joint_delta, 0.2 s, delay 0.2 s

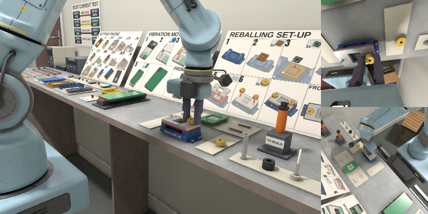R joints 11 23 -24 122 5 43 119, 411 -208 53, 1 0 -100, 5 -100 0, 21. Torso joints 411. Camera -29 -548 237, 66 70 -27, 73 -69 2

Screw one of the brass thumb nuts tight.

R432511414508555508726480
